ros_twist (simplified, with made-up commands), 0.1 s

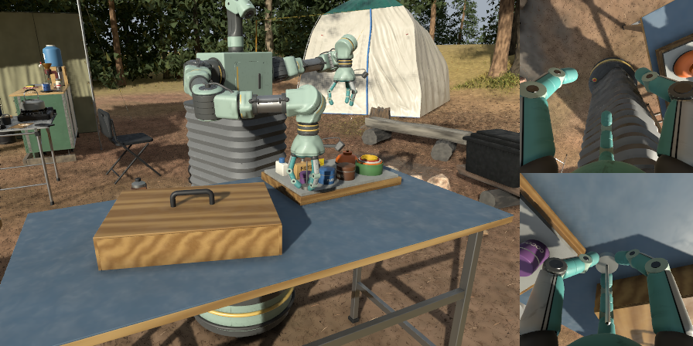R 587 -247 91, 1 0 -100, 11 -99 0, 26, tips 0 -20 146, 19 11 146, -19 11 146. L 302 386 241, 0 0 -100, 96 -28 0, 85, tips 0 51 147, 44 -26 146, -44 -25 147. Base. Camera 1194 -1056 462, -67 67 -32, 72 70 -2

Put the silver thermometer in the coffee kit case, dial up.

right_twist: {linear: {x: 0.002, y: 0.000, z: 0.016}, angular: {x: 0.00, y: 0.00, z: 0.00}}
right_gripper: {position: 0.012}
right_thumb: {thumb_x: 0.000, thumb_y: 0.000, thumb_z: 0.000}
right_index: {index_x: 0.000, index_y: 0.000, index_z: 0.000}
right_middle: {middle_x: 0.000, middle_y: 0.000, middle_z: 0.000}
left_twist: {linear: {x: 0.000, y: 0.000, z: 0.000}, angular: {x: 0.00, y: 0.00, z: 0.00}}
left_gripper: {position: 0.086}
left_thumb: {thumb_x: 0.000, thumb_y: 0.000, thumb_z: 0.000}
left_index: {index_x: 0.000, index_y: 0.000, index_z: 0.000}
left_middle: {middle_x: 0.000, middle_y: 0.000, middle_z: 0.000}
cmd_vel: {linear: {x: 0.000, y: 0.000}, angular: {z: 0.00}}
